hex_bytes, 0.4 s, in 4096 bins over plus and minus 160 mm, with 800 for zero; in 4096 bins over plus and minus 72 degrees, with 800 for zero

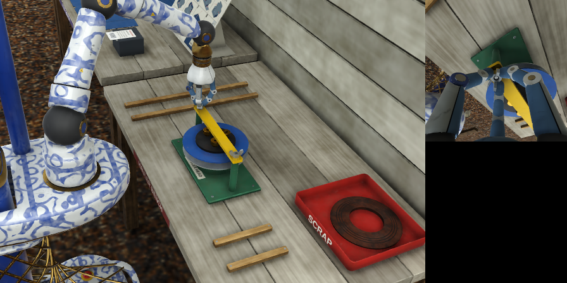R 12 903 1391, 0 100 0, 78 0 -62, 14, tips 0 -13 146, 13 6 145, -11 13 144. Base. Camera 1063, 4 61 79, 100 -6 0

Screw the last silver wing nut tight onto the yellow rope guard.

80D7FE7FE8077FE942FFB80D7FE8018008008007DC7CD801800800800
